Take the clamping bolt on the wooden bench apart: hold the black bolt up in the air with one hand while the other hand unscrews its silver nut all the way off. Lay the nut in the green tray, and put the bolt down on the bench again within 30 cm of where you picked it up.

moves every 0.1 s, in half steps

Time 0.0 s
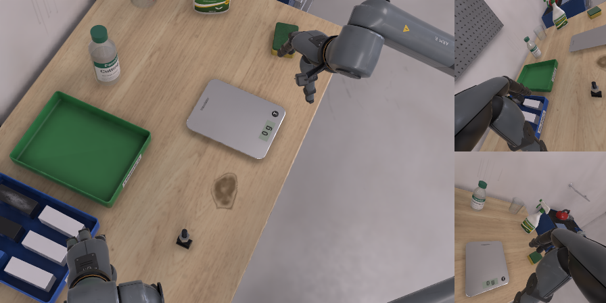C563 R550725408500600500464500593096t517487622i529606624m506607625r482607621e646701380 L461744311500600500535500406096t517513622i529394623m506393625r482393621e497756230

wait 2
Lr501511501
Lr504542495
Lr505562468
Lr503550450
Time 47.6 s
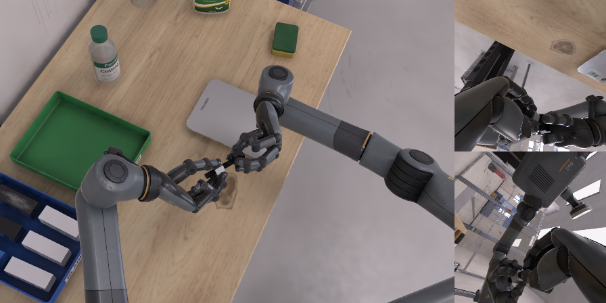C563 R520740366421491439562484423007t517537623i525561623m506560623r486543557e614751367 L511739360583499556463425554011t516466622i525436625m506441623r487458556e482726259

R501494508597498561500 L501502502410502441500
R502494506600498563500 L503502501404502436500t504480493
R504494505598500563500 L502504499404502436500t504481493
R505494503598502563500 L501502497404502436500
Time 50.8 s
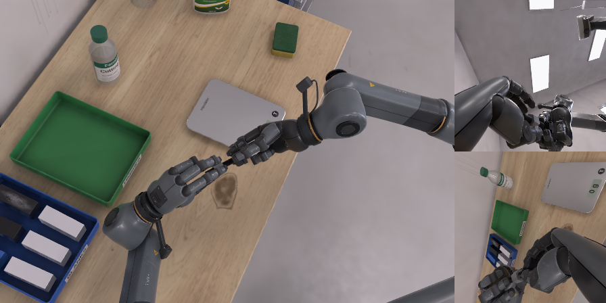C563 R521738367418513444484588544007t516537622i525561623m506561623r486543557e650740383 L511740360583499556488597520035t516478624i526427625m506426624r487459563e482735258

R500500500406500442500 L503498503591500561500r500501504e497548562
R500502500406500442500 L501498504590500559500
R500502500405500440500 L501498502591500561500r500500501
R500502500405500440500 L503498501591500561500r500500501
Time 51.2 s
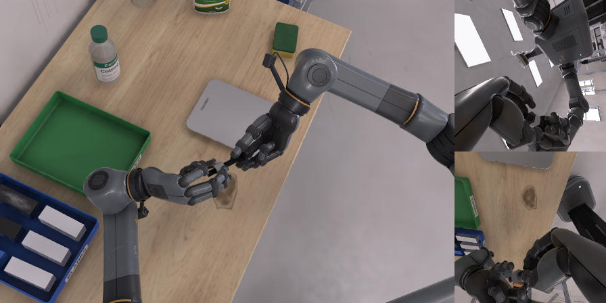C563 R521738368423507436527594478007t517537622i525561623m506561623r486543557e634738381 L511740360583499556452549573035t516479623i526427625m506427625r487460566e481742269

R499502498408502441500 L503496501588500560500e497478522
R501506496405502440500e429510468 L502494499591500561500
R503504495406500442500e439512467 L502494499591500561500
R503504495408500441500 L502496499590500559500
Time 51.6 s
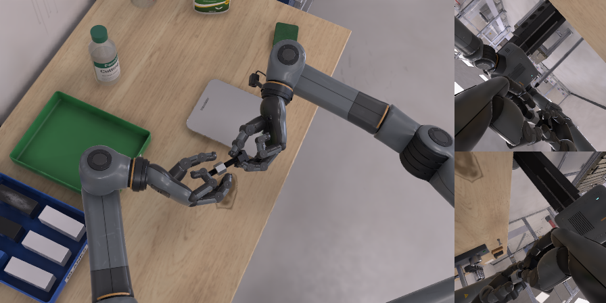C563 R521739367424497435559540429007t517537623i525561623m506561623r486543557e619740374 L511739361583499555447471580035t516479623i526427625m506427625r487460567e481737271

R501504496408500441500 L502498499591498561500
R502504493408500441500 L499498498588498560500
R504502492410500441500 L501498497583500556500
R505502494410500441500 L501496497575500550500e519422429
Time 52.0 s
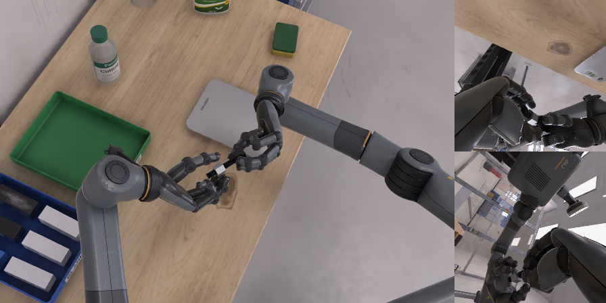C563 R521739366421491439561470426007t517537623i525561623m506561623r486543557e615752367 L511739360583499555469417546035t516479623i526427625m506427625r487460567e482727259

R505500496411502444500 L506498498559500540500e519444441
R507498496413502446500 L508500499551500536500e511510457
R505498496413500444500 L504502499561500539500e508578451
R503498495408500441500 L497500497574500548500
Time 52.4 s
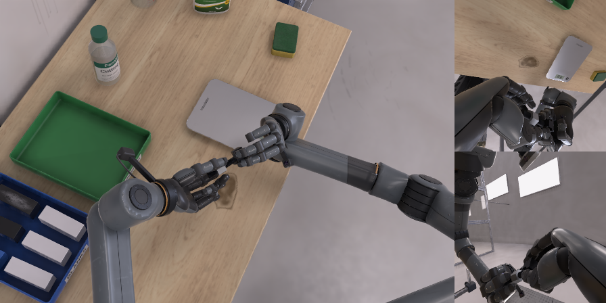C563 R522739366416489447528408474007t517537623i525561623m506561623r486543557e628773362 L512740360584500555502400496035t516479623i526427625m506427625r487460567e485728247

R503494495408502441500 L494498495584498553500
R504492492410502442500 L499496496589498556500e538614448
R505494494408502441500 L503498497592498559500
R503496497415502445500 L503500497583498556500
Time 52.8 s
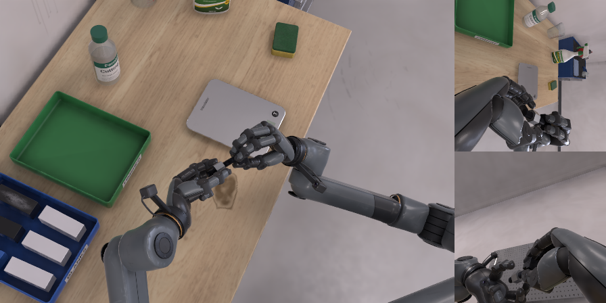C563 R522738365412494453485409540007t517537623i525561623m506561623r486543557e644789352 L511739360583499555540432438035t516479623i526427625m506427625r487460567e492753237

R502498499450502468500 L500500500548500533500
L501500502516500510500
R500500500499502498500 L501502502
L500502500
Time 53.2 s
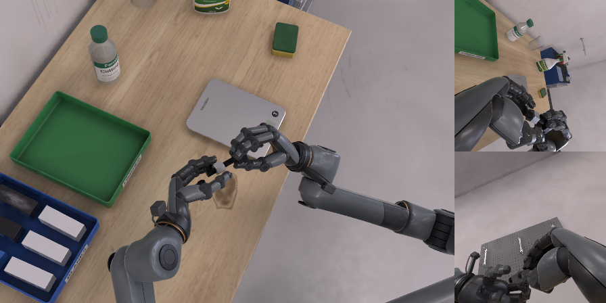C563 R522738366411496455477418552007t517537623i525561623m506561623r486543557e648791349 L511739360583500555546446430035t516479623i526427625m506427625r487460567e497763235

L501498497500500500500
L502498499t500497500i500504500m500504500
R499498498505500503500 Lt500491500i499510500m500509500
R499498498508502504500 L498500501497500499500t500488500i499511500m500512500
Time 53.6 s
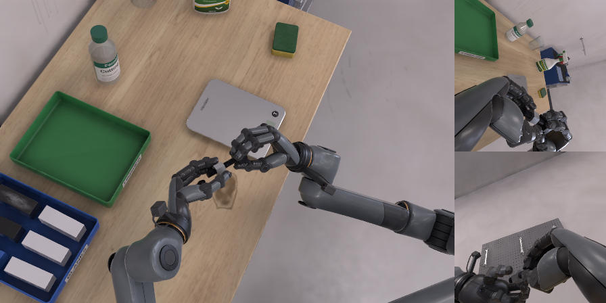C563 R522738365411496455478416550007t517537623i525561623m506561623r486543557e648791349 L511739360583500555546446430023t516473624i525434625m506433625r487460567e497763235

R500500500508502504500 Lt501492499i500504499m500504499r500500499
R500500500506500505500 Lt502485495i499507497m500506496r500500497
R502498499506500505500t503522490i500489496 L502500499497500499500t502482493i499510496m500506496
R502498499508500504500 Lt502485495m500507497r500500497
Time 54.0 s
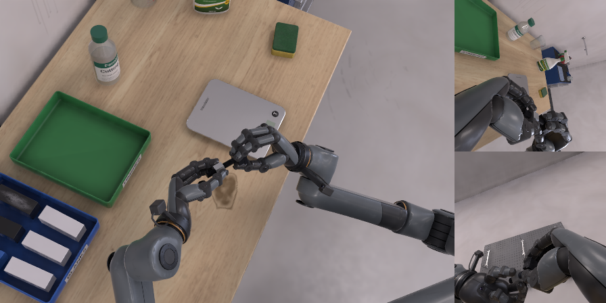C563 R522738365411496455481414546007t517537622i525561623m506561623r486543557e647791349 L511739360583500555546444431013t517467622i525436624m506438623r487460564e497762235

R503500501508500504500 L500500500t502485495i499512497m500508498r500500497
R503500501513500508500 L500500500497500497500t502482494i499513496m500509497r500500497
R500500500535500525500 L500500500489500493500t502485495i499511497m500506498r500500497
R500502500559500540500 L500498500484502490500t503484495r500500497
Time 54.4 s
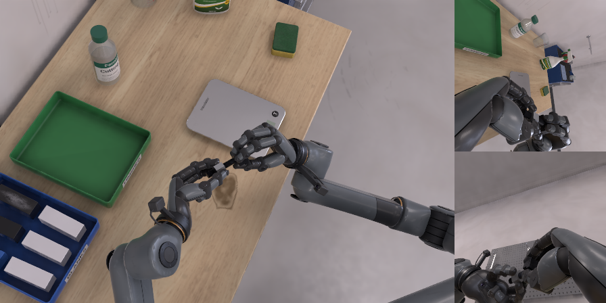C563 R522738365411494455489407534007t517537622i525561623m506561623r486543557e645790351 L511739360583500556544441433013t515467622i525437624m506439623r487460561e496760235

R499504503580500552500 L498498501479502488500
R497504505593500561500 L498500501476500484500r500499498
R497504505598498563500 L498500501476500483500
R499502504600498563500 L499498498474500483500t504483494i499513496m500507497r500499499
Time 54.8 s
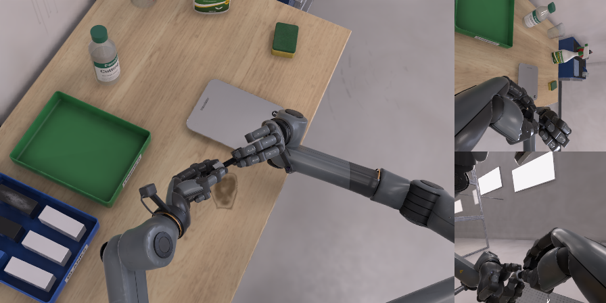C563 R522739366416487448535414464007t517537622i525561623m506561623r486543557e630776361 L511739360583499555535424446013t515467622i525437625m506439623r487459558e492754237

R497500505597498561500 L499498498474500483500
R497498505597498561500 L499498498476500484500r500499499
R497496505600500563500 L499498498476500484500t504479493i499514495m500508497e487460511
R499494504600500563500 L497496499474500485500t504482494i499512496m500507498r500499499
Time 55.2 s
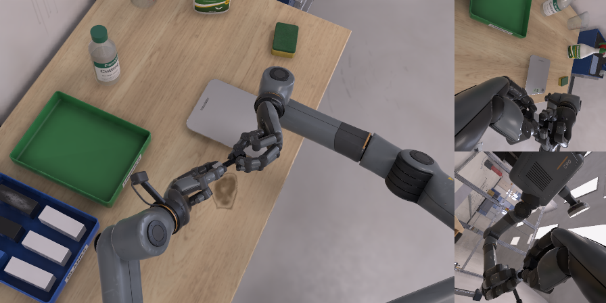C563 R521740366421490439561482423007t517537622i525561623m506561623r486543557e615753367 L511739360583500555525411461012t515467623i525437625m506439623r486458557e489746239

R499494504598498563500 L499498498474500483500
R500494506597498561500 L500498500476500483500t505480493i499514496m500508497
R501494504597500561500 L500498500476500484500t505478492i499515495m500509496
R501494504597500561500 L500498500476500484500t505481494i499513496m500507497
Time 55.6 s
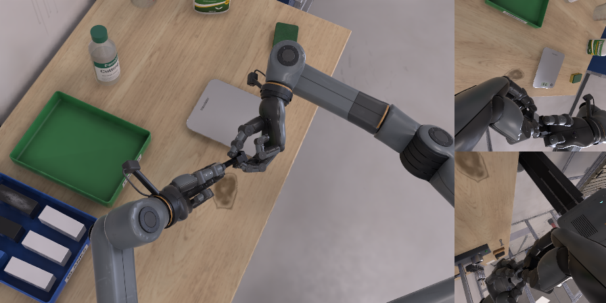C563 R520739367424498435555553435007t517537622i525561623m506561623r486543557e620739374 L511739360583500555515404476012t515467623i525437625m506440624r486457556e487739242

R503494501598500563500 L499498498474500483500t505481493i499514495m500508497
R503492501598500563500 L499498498474500483500t505479493
R504492499598502563500 L499498498476500484500t504481493
R504494499596502564500 L499500498478500484500t504482494m500507497
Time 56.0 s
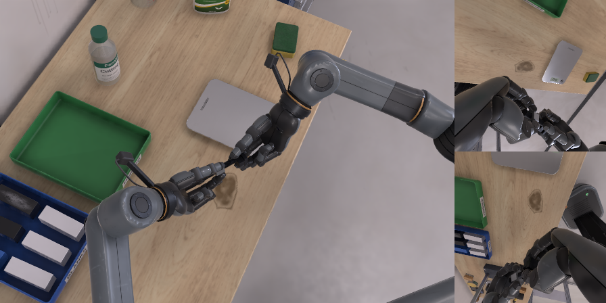C563 R520738367422510438510599503007t517537622i525561623m506561623r486543557e637735382 L511739360583500555502400497012t516467623i525437625m506440624r486457556e485732245

R506496498596500564500 L500500500479500486500t504483494i499512496m500506497
R506496498596500564500 L500500500479500488500t504484494
R507496496596500564500 L499500498482500489500t504485495m500505498
R506496494593502563500 L499500498484502488500e499474509
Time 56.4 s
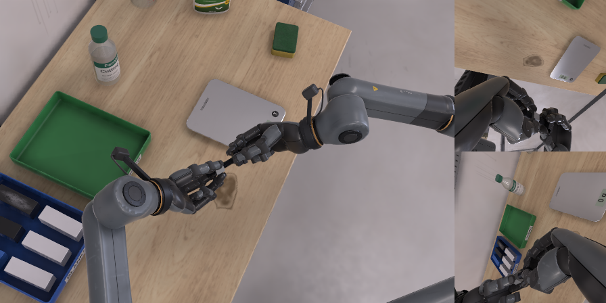C563 R521737367417514446468567567007t517537622i525561623m506561623r486543557e653736384 L511739360583500555492401512012t517467623i525436625m506440624r486457556e484726248

R506498494588500560500 L499500498486502490500t503484495i499513496
R506500494583500556500t504521491i500488496m499491497 L499500498489500491500
R506500494580500554500 L499500498489500491500
R506500492578498553500e514630464 L499500498489500493500
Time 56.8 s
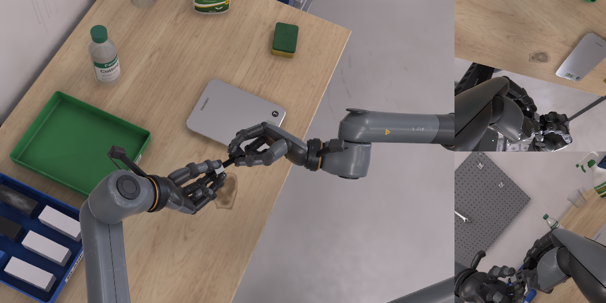C563 R521737366412510453453499588007t517537622i525561624m506561623r486543557e661744383 L510739360583499555485403521013t517467623i525436625m506440624r486457556e484722250

R506500494551500536500 L499500498492500496500
R506500498 Lt502486496i499511497m500503499
R504498499502500506500 Lt502489497i499510497m500502499
Lt502487496m500503499
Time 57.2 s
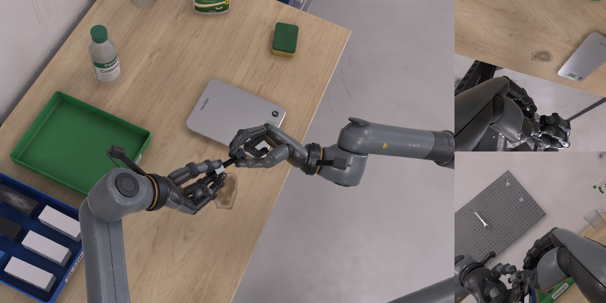C563 R521737366411507455454480586007t517537622i525561624m506561623r486543557e661757378 L510739360583500556484404523013t516468623i525436625m506440624r486457556e484721251

Lt503486495i499511496
R504498499 Lt502487496i499511497m500504499
R504498499494500500500 Lt501495499i500504499m500502499
R504498499490500495500e500500500 Lt500501500i500499500m500499500
R502496499474500485500 L499500498505502503500t500501500i500499500m500498500e501496497
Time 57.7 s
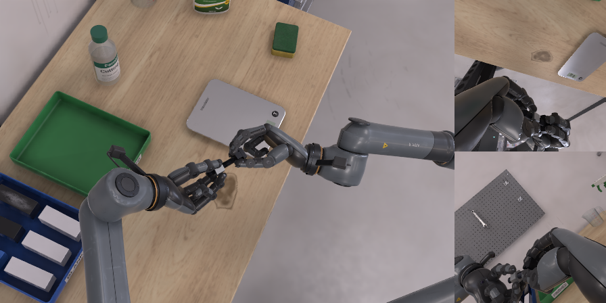C563 R521737366411508455454483587007t517537622i525561624m506561624r486543557e661758378 L510739360583500556484404523015t517469623i525435625m506440624r486457556e484721251

R500496500456500474500e495458516 L500500500508502506500t500502500i500498500m500498500
R500496500440500464500 L502500499511500507500t500502500i500498500m500497500
R501496502429498455500 L504500499513500508500t500505500i500496500m500494500r500500501
R499496503419498448500e474440517 L502500499516500512500t500508500i501493499m500491500r500501505
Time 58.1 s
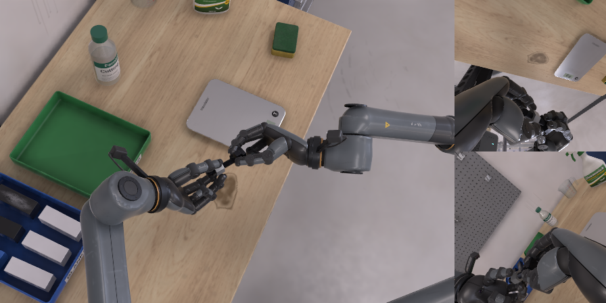C563 R521737367414511451456531584007t517537622i525561624m506561624r486543557e659746382 L511739360584500555489402516022t517472624i525432625m506435624r486457557e484722249

R497498503413500444500 L500498500519500513500m500492500
R497498503408500441500 L503498501521500514500i500497500r500501505
R497500503408498441500 L503500501523500514500r500501505
R497502503408498441500 L502500499526500517500r500501505
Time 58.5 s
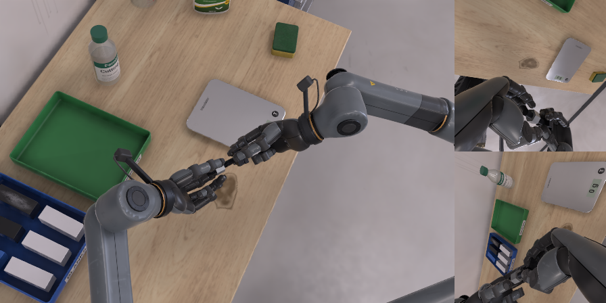C563 R521738367419512443484589543007t517537622i525561624m506561624r486543557e648739383 L511739360584500555499400501035t516478623i526427625m506428624r487459563e485729246

R499502503408500441500 L502500499529500518500
R498504501408500441500 L500498500529500518500
R498506501408500441500 L502498499529500518500e510530478
R498506501408500441500 L502500499529500518500
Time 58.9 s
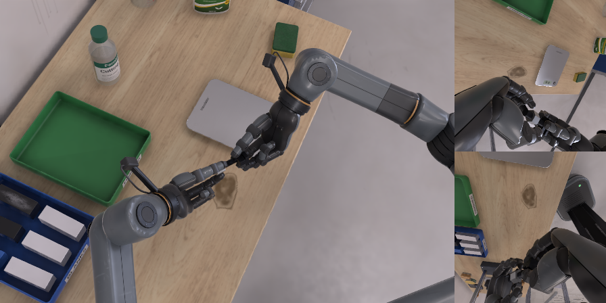C563 R521738367423507437522596484007t517537622i525561624m506561624r486543557e632738380 L511739360584500555512402482035t516479623i526427625m506427624r487459566e486737242

R499508498408500441500 L502500499529500520500
R501508496407500439500e430516464 L502500499529500520500
R501508496407500439500e442520464 L500500500529500518500
R501506496408500441500e455534464 L502498499529500518500
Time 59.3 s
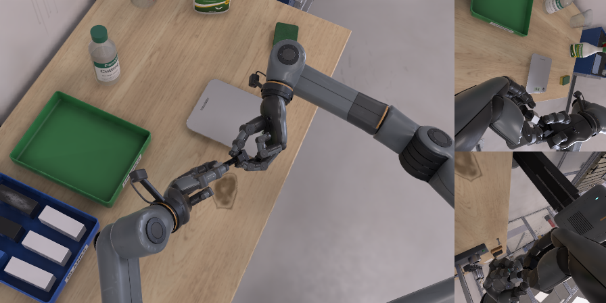C563 R521739367424496435559539429007t517537622i525561624m506561624r486543557e618741373 L511739360584500555527413459035t516479623i526427625m506427624r487459566e489745239

R503506495408500441500 L502500499529498518500
R503504495408500441500 L502500499529498518500
R505502494408500441500 L502500499529500520500
R505500494408500441500 L502500499529500520500
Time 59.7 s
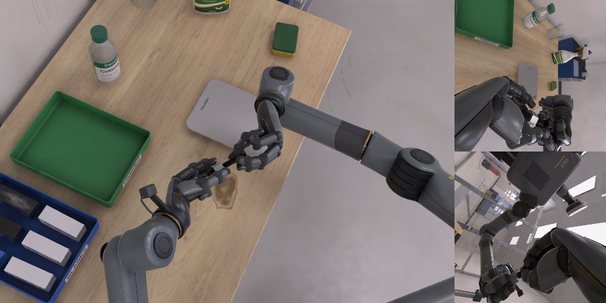C563 R521739366421490440560469426007t517537622i525561623m506561624r486543557e617755367 L511739360583500555537426444035t516479623i526427625m506427624r487459566e493754236

R506498494408502441500 L502500499529500518500
R506498494408502441500 L501500497529500518500
R506498494408500441500 L501500497529500520500
R505496494408500443500 L501502497529500518500
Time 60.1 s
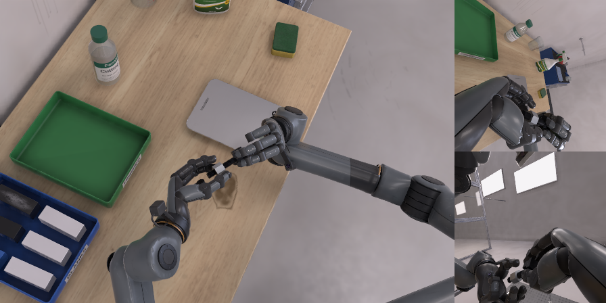C563 R522739366415489449526406478007t517537622i525561623m506561624r486543557e632777361 L511739360583500555548449428035t516479623i526427625m506427624r487459566e498764235

R503494495408502441500 L501502497529500518500
R503494495410502441500 L501500497527500519500
R503494497413502444500 L502500499526500517500
R503496497444502463500 L500500500518500509500
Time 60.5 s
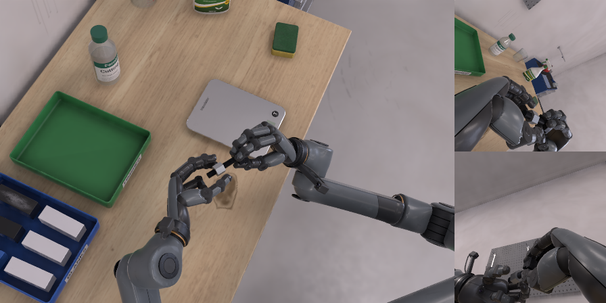C563 R522738366411494454487407536007t517537622i525561623m506561624r486543557e647790351 L511739359583500555552469421035t516479623i526427625m506427624r487459566e504774237

R501498497479502486500t502521492i500488496m499491496 L500500500
L498502501500500500500
hold
hold
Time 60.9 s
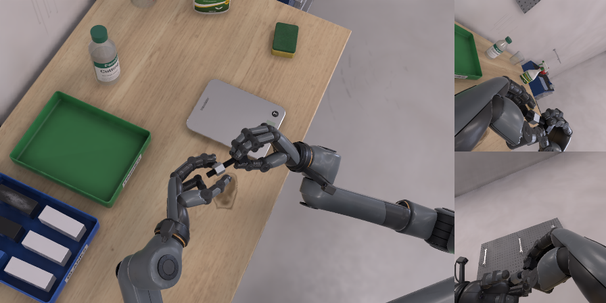C563 R522738366410497456478417552007t517537623i525561624m506561623r486543557e648791350 L511739359583500555553475419035t516479623i526427625m506427624r487459566e505775237

hold
R502500499505500503500 L502498499t500495500i499506499m500504500
R502500499508502504500 L502498499498500501500t500489500i499512499m500510500
R500500500508502506500 L500498500497500499500t500489500i499511500m500511500
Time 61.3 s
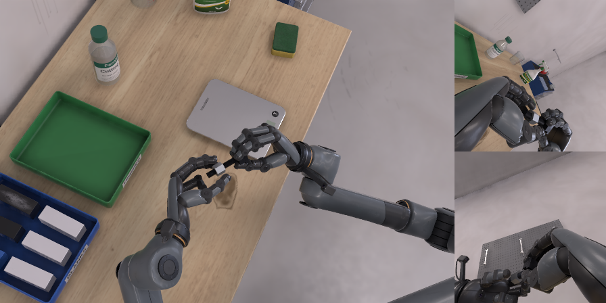C563 R522738366410497456479416550007t517537623i525561624m506561623r486543557e648791350 L511739359583500555553475419029t516476624i526431625m506430624r487459566e505775237

R499498498506500506500 L500500500497500499500t501494498i500503499m500502499
R500498500506500505500 L502500499497500499500t502487496i500505498m500504498r500500497
R502500499508500504500 L502500499497500499500t503478492i499511496m500507496
R502500499508500504500 Lt503478491i499513496m500509496r500500497
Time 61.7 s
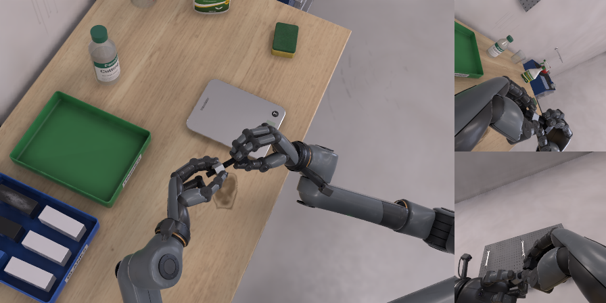C563 R522738365410496456482412545007t517537623i525561624m506561623r486543557e647791350 L511739359583500555553472420012t517466622i525436624m506438623r487459564e504774237

R502500499511500507500 L500500500497500497500t503480492i499515495m500509496r500500497
R500500500532500521500 L500498500489500493500t503486495i499513496m500506498r500500497e485474492
R501502502558498538500 L498498501482500489500r500500497
R499504503580498552500 L498500501474500483500r500500497
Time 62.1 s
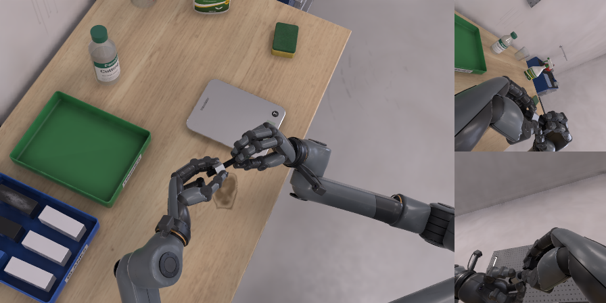C563 R522738365411493455497403523007t517537623i525561624m506561623r486543557e643788353 L511739359583500555551464422012t516466622i525436624m506439623r487459561e501769235

R497504505593500561500 L498500501468500479500i499512497
R497502505598500565500 L498498501466500479500r500499498
R497502505598498565500 L498498501466500479500r500499498
R497500505600498565500 L499498498466500479500
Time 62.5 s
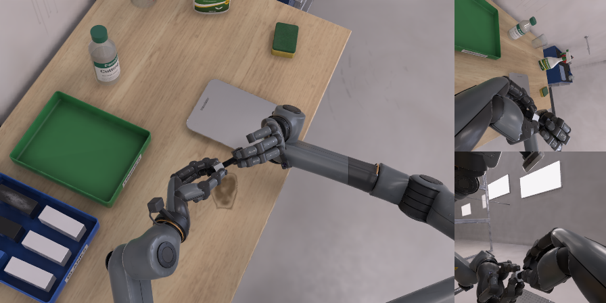C563 R522740366416486447541419457007t517537623i525561624m506560623r486543557e626770363 L511739360583500555544439434012t516466622i525437625m506439623r487458558e495758235

R497498505602498564500 L499498498468500479500t503484495r500499499
R497496505600498563500 L499498498468500479500
R499494504600500563500 L499498498466500479500
R499492504600500565500 L499498498466500479500t504481493i499513495m500507497
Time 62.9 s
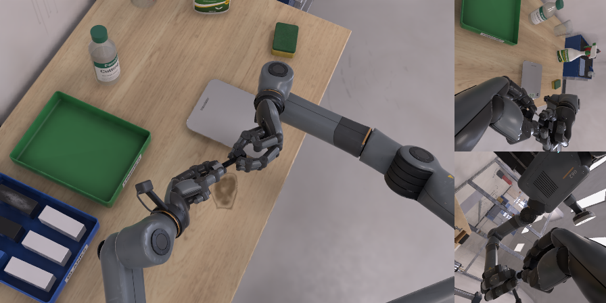C563 R521740366422490438563494422007t517537623i525561624m506561623r486543557e614748368 L510739359583500556532419452012t516467622i525437625m506439623r486458557e491748237

R501492504600500563500 L500498500466500479500t505479492i499514495m500508497
R501492504600500563500 L500498500468500479500t505476491i499515494m500509496
R501492504600500565500 L500498500468500479500
R503492501598500563500 L500500500468500479500t505477491
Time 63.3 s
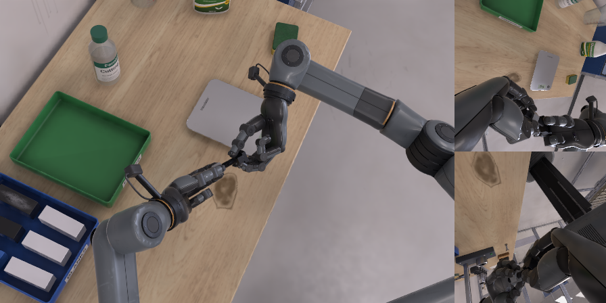C563 R521739367425500434550565442007t517537623i525561624m506561624r486543557e624737377 L510739359583500556520406471011t516466622i525437624m506439623r486458557e487740241

R502492499598500563500 L499500498466500479500t505480493i499514496m500507497e488450521
R504492499598500563500 L499500498466500479500t504484494i499512496m500505497
R506492498598500565500 L500500500468500479500t503487496i499510497m500504499
R505494496598502565500 L500500500472500479500t503485495i499512496m500505498
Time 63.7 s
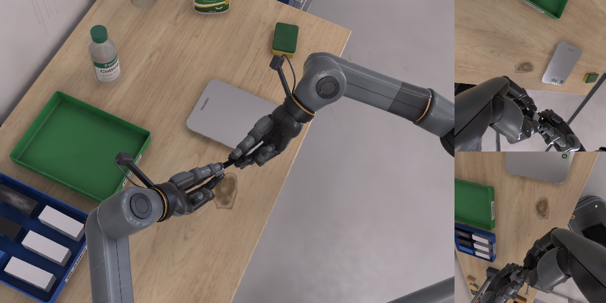C563 R521738367423511437508599507007t517537623i525561624m506561624r486543557e642734383 L510739360583500556504400495012t516466623i525437625m506439623r486458557e485730245

R505494496598502565500 L500500500474500483500t503487496i499511496m500504498
R506494494598500565500 L499500498476500484500t503486495m500505498
R506494494591500561500t504522491i500488496 L499498498481500487500t503487496m500504498
R506496494554500539500 L499500498489502493500t503484495i499513496m500505498
